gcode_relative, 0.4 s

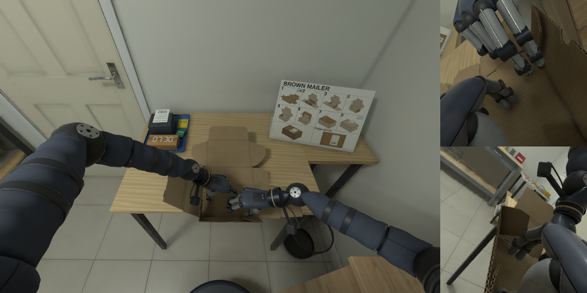R 404 -70 52, 5 38 -93, 10 92 38, 48, tips 15 16 124, 23 79 125, 6 80 125, -10 40 66, -21 39 59. L 475 -3 16, 0 -1 -100, -8 100 -1, 72, tips 16 -1 124, 24 -91 125, 7 -87 124, -10 -41 65, -21 -39 58. Base. Head 0 48. Camera 124 0 718, 67 0 -74, 0 -100 0

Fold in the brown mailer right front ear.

T1 G91 G1 X3.7 Y-5.8 Z6.6 A0.5 B-0.1 C-0.7 S46.9
T1 M100 (thumb) -0.1 -1.2 0.4
T2 G91 G1 X0.0 Y0.0 Z0.0 A0.0 B0.0 C0.0 S57.6
